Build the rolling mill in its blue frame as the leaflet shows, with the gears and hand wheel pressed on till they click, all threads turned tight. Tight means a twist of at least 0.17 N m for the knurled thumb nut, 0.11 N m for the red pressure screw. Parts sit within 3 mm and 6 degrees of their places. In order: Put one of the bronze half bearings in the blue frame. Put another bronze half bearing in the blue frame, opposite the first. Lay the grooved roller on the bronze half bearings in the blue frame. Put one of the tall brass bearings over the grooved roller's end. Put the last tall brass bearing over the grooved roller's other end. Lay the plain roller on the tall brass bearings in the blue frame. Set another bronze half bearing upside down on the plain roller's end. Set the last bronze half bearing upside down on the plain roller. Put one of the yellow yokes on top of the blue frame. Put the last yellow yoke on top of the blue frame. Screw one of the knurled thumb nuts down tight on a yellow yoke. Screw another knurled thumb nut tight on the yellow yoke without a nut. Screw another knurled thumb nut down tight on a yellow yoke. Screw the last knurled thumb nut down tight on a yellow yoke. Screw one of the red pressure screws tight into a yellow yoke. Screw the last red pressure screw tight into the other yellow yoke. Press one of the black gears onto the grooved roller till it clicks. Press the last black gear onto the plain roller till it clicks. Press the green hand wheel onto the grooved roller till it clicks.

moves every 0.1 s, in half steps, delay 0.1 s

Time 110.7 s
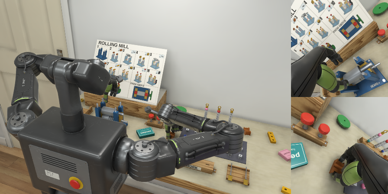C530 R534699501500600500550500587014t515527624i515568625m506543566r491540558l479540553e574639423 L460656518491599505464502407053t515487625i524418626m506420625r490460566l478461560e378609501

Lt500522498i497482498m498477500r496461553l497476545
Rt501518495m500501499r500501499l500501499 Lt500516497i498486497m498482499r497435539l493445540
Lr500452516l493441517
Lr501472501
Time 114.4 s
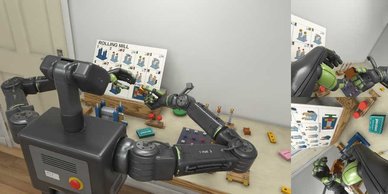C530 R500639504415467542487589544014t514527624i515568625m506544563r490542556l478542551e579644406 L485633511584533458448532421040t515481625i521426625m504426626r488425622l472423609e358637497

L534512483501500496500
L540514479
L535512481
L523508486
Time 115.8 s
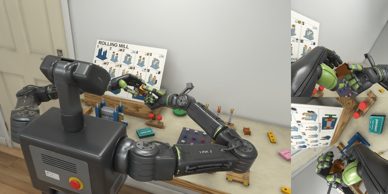C530 R500639504415467542487589544014t514527624i515568625m506544563r490542556l478542551e579644406 L497637507585531458449533421036t515479625i521428625m504428626r488427622l472425609e370650502

Lt500496500i500505500m500505500r500505500l501505500
Lt500497500i500505500m500505500
Lt500495500i500505500m500505500
Lt500494498i500502499m500502499r500504500l500504500
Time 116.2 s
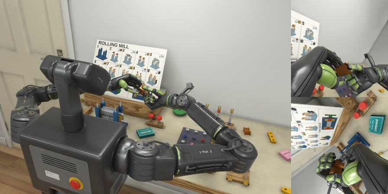C530 R500639504415467542487589544014t514527624i515568625m506544563r490542556l478542551e579644406 L497637507585531458449533421025t515474625i521434625m504434626r488435622l473433609e370650502

Lt501485496i500506498m500504498
Lt502478492i499510496m500506497
Li499511497
Lt502479493i499512497m501507498
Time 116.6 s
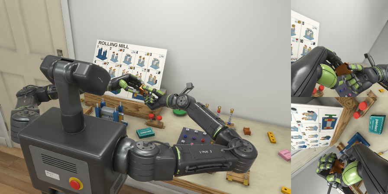C530 R500639504415467542487589544014t514527624i515568625m506544563r490542556l478542551e579644406 L497637507585531458449533421022t515471624i521434625m504434625r488439622l473437609e370650502

Lt502480494i500512497
hold
Lm500508497
hold
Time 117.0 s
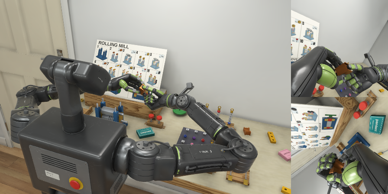C530 R500639504415467542487589544014t515527624i515568625m506544563r490542556l478542551e579644406 L497637507585531458449533421021t515470624i521434625m504434626r488439622l473437609e370650502

Rt501511497i502489497r500501500
R499498498t500502500i500498500r500501500
Rt500498500i500502500r500499500
Rt500496500i500503500r500499500
R499498498t500492500i500506500m500500502r500499501l500499501
Rt500492500i500507500m500499506r500499502
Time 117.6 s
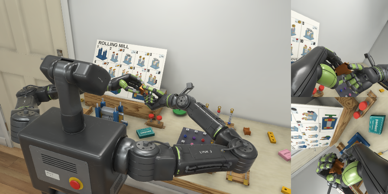C530 R500639504415467542487589544019t515524624i515572625m506544563r490542556l478542551e579644406 L497638507585531458449533421021t515470624i521434625m504434625r488439622l473437609e370650502

Rt500495500i500504500m500500506r500499506l501498505
Ri500501500m500500506r500499505l501499503
R503500497m500500505l501499506
R513504491m500500504r500500502
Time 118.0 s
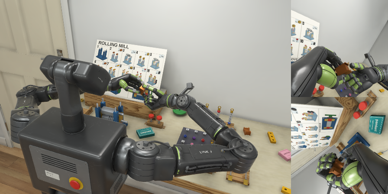C530 R500639504415467542487589544028t515518624i515577625m506544571r490540562l479540555e579644406 L497638507585531458449533421021t515470624i521434625m504434625r488439622l473437609e370650502

R524508484r500500502l500499504
R533510481r500500502
R536512477m500500501r500500502
R538514478r500500502
